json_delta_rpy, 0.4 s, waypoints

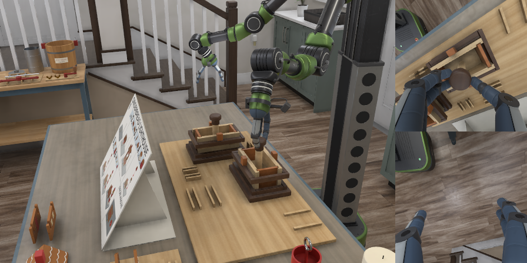R 568 -398 -15, 0 0 -100, 100 0 0, 126, tips 0 -75 146, 12 74 147, -12 74 147. L 483 722 164, -2 -4 -100, 41 91 -4, 32, tips 0 24 144, 12 -25 146, -12 -24 146. Base. Camera 680 1739 699, -1 -90 -44, -100 3 -4

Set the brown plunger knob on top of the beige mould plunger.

{"right": {"position": {"x": 0.2, "y": 0.1, "z": 0.0}}, "left": {"position": {"x": 0.5, "y": 0.1, "z": -1.1}, "rotation": {"roll": 0.3, "pitch": -0.3, "yaw": -6.0}, "grip": 0.13, "thumb": {"thumb_x": 0.0, "thumb_y": -11.1, "thumb_z": -3.0}, "index": {"index_x": 0.0, "index_y": 9.4, "index_z": -3.0}, "middle": {"middle_x": 0.0, "middle_y": 8.5, "middle_z": -2.0}}, "base": {"forward": -0.2, "left": 0.0, "turn_left": 0.0}}
